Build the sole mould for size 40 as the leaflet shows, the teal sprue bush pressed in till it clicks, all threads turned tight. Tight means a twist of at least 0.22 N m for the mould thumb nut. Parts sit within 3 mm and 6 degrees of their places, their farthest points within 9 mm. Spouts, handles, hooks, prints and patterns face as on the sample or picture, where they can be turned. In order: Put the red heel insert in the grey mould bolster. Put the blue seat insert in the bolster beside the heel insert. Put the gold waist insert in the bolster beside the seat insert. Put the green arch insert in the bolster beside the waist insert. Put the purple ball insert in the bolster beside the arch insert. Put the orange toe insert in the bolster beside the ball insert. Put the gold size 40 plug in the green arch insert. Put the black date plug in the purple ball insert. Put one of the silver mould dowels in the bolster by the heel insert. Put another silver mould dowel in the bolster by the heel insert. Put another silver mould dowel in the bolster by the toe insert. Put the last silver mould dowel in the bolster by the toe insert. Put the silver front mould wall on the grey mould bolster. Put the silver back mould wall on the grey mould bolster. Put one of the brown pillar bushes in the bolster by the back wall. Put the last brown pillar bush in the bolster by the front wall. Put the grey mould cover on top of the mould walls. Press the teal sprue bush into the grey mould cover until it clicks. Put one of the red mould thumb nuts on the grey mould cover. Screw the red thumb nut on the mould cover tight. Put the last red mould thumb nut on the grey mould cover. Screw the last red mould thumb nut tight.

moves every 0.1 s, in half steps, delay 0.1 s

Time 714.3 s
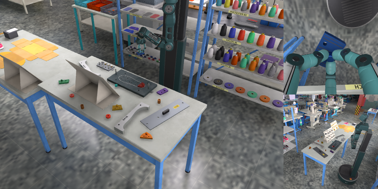C538 R494773773500600499535500406009t500487652i510506652m489507652e558744746

Rt499515492m517486488 B542501552
Rt499515492m517486488 B551503562
Rt499515492m517486488 B559503568
Rt499515492m517486488 B564504572
Rt499515492m517486488 B567505575
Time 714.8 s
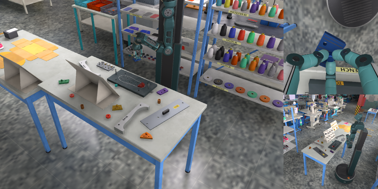C538 R486773736500600500552500414009t500487652i510506652m489507652e554744720

Rt499515492m517486488 B567505576
Rt499515492m517486488 B565505572
Rt499515492m517486488 B560505567
Rt499515492m517486488 B554504559
Rt499515492m517486488 B546503547
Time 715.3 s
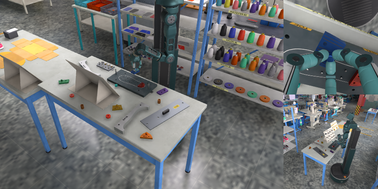C538 R486773684500600500572500431009t500487652i510506652m489507652e556744688

Rt499515492m517486488 B536502536
Rt499515492m517486488 B523502524
Rt499515492m517485488 B511502511
R499498508t499515492m517485488
Rt499515492m517485488
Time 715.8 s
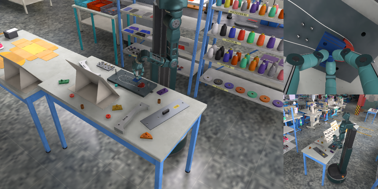C538 R490773664500600500579500438009t500487652i510506652m489507652e558744677

Rt499515492m517485487
Rt499515492m517485487
Rt499515492m517485487
Rt499515492m517485487
Rt499515491m517485487
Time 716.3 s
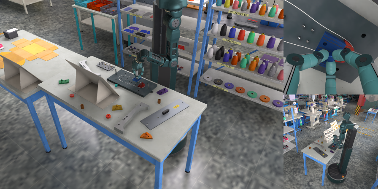C538 R490773665500600500579500438009t500487652i510506652m489507652e558744678

Rt499515491m517485487
Rt499515492m517485487
Rt499515492m517485487
R502502498t499515492m517485487 B500500500
R503512495t499515492m517485487
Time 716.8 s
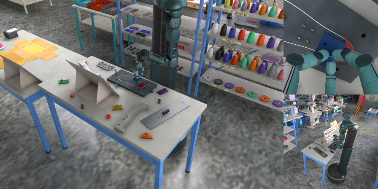C538 R490773665500600500579500438009t500487652i510506652m489507652e558744678

R505522493t499515492m517485487
R505530489498500502500t499515492m517485487
R505532489t499515492m517485487
R503526494t499515492m517485487
R502518498t499515492m517485487
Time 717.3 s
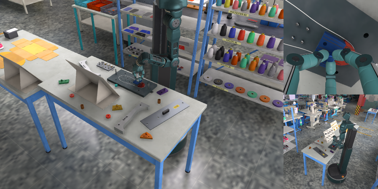C538 R491779663499600499579500438009t500487652i510506652m489507652e561744679

R500514500t499515492m517485487
R500512500t499515492m517485487
R502512500t499515492i484490489m517485487
R502510500t499515492i484490489m517485487
Rt499515492i484490489m517485487
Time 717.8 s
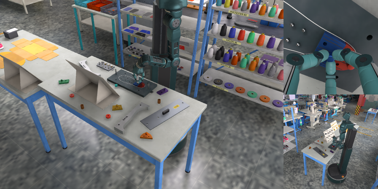C538 R491783663499600499579500438009t500487651i510506652m489507652e563744680

Rt499515492i484490489m517485487
R500502498500502500500t499515492m517485487
Rt499515492m517485487
R500500500500500500500t499515492i484490490m517485487
Rt499509495i490494494m511490493
Rt500502499i498499499m502498499
R500498498t500499500i501500500m499500500
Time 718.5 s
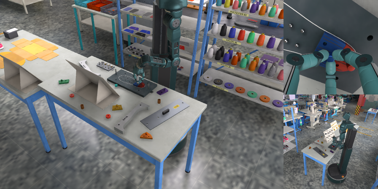C538 R491783663499600499578500438010t500487652i511506652m488507652e562744680

Rt500499500i501501500m499501500
R500498500t500498500i501501500m499501500
R500496500t500498500i502501500m498501500
R500490500t500494500i506503500m495503500
R500474500
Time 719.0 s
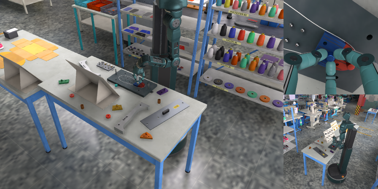C538 R491782663499600499578500438017t500483652i514508652m485509652e562744680

R499458496500502500500i505503500
R498440484
R495438462500498500500
R488456427500492500500
R478478400502490498500
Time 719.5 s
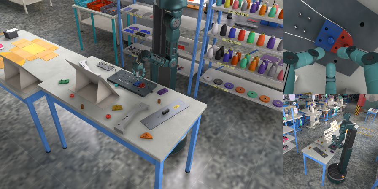C538 R490769654498600499579501439026t500479652i519511652m482511652e553744675

R461492392502496498500
R447498394500506498500
R438500400498514498500
R432500402498518500500
R428500405500522500500t500499500
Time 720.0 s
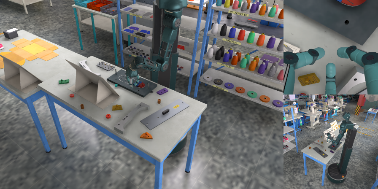C538 R476768627500600500575500434026t500479652i519511652m482511652e533740656

R428500405500522500500
R428498405498522500500
R433500408498518500500
R438500418500514500500
R450500430500510500500
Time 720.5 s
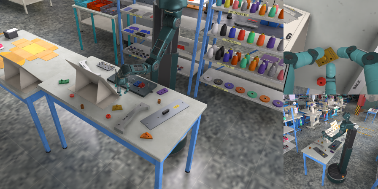C538 R458768603501600500562500422027t500478652i519511652m482511652e514723635

R465500450498506502500
R480502470498504502500
hold
R498500498
R500500502
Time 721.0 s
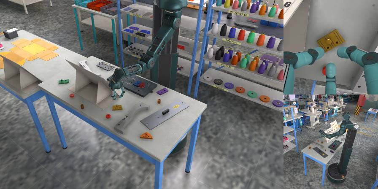C538 R452768595500600500560500420027t500478652i519511652m482511652e509715629

hold
R500506500
R498520500500498500500
R496538501
R494556503500496498500
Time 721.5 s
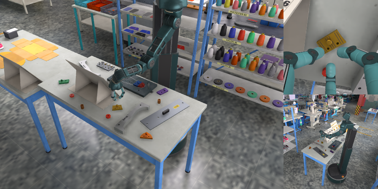C538 R452772595500600500560500420027t500478652i519511652m482511652e509715629

R494564503500494500500
R496558503500496500500
R498546500
R498538498
R500530500
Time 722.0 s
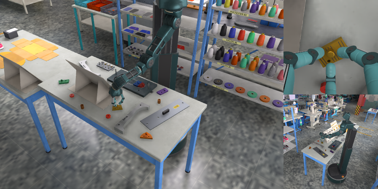C538 R451786596501600500562500422027t500478652i519511652m482511652e507712628

hold
hold
hold
R500500500
hold
hold
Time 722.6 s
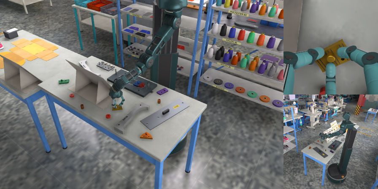C538 R451788596500600500562500422027t500478652i519511652m482511652e506711627

Rt500503500i497498500m504498500
Rt500504500i496498500
Rm504498500
Rt500504500i496498500m505497500
Rt500504500i496498500
Ri496498500m505497500
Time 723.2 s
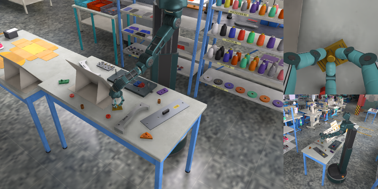C538 R451788596500600500562500422016t500483652i515508652m486508653e506711627

Rt500504501i496498500m505497500
Rt500504501i499500500m501500500
Rt500503498i494497497m506496496
Rt500509494i486492492m514492491
Rt500514490i479488486m521488485
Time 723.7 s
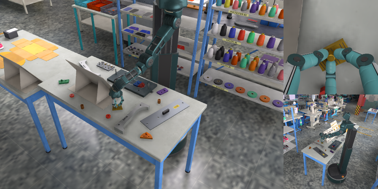C538 R451788596500600500562500422011t500486653i513507653m489506653e506712627

hold
Rt500514492m520489487
Rt500514493i481489488
hold
hold
R500494500
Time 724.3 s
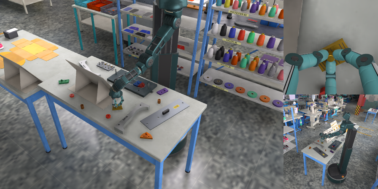C538 R451788596500600500562500422009t500487651i511507652m490506652e506711627

R500482500
R502470500
R504458501500506500500
R519450507500514500500
R547444516500522500500
